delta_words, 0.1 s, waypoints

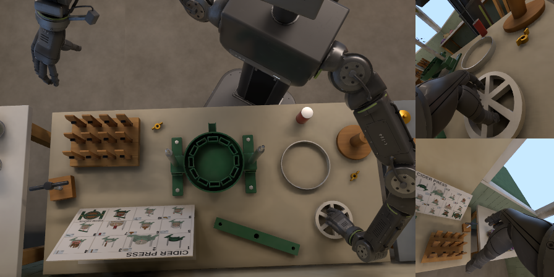R -332 774 341, 0 100 0, -50 0 -87, 81, tips 13 -10 103, 18 89 104, 3 90 105, -11 90 102, -24 88 86. L 454 1308 -17, 0 100 0, 57 0 -82, 38, tips 13 -5 105, 12 -73 105, 5 -37 62, -8 -34 56, -18 -33 50. Base. Camera 2048, 0 98 21, 100 0 0

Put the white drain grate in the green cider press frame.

R right 0 L down 4 tipaway 0 open 1t500500500i500500500m500500499r500500500l501500500 B500500500
